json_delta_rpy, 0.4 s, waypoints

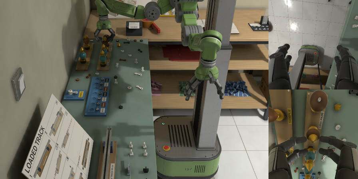R 546 -214 99, -1 -1 -100, -99 -14 1, 30, tips 19 -23 131, 18 23 131, -18 22 131, -18 -22 130. L 54 565 210, 0 0 -100, 100 7 0, 126, tips 18 74 147, 18 -74 147, -18 -74 147, -18 74 147. Base. Camera 348 1728 1016, 0 -83 -56, -100 0 -1

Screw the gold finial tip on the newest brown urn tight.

{"right": {"position": {"x": -13.1, "y": -10.5, "z": -0.2}, "rotation": {"roll": 0.3, "pitch": 0.0, "yaw": 57.1}, "thumb": {"thumb_x": 0.0, "thumb_y": -0.7, "thumb_z": 0.0}, "index": {"index_x": 0.0, "index_y": -0.2, "index_z": 0.0}, "middle": {"middle_x": 0.0, "middle_y": 0.2, "middle_z": 0.1}, "ring": {"ring_x": 0.0, "ring_y": 0.4, "ring_z": -0.3}}, "left": {"position": {"x": -0.1, "y": -0.6, "z": 0.3}, "rotation": {"roll": -0.2, "pitch": -0.2, "yaw": -0.8}}, "base": {"forward": 0.3, "left": 0.6, "turn_left": 0.0}}
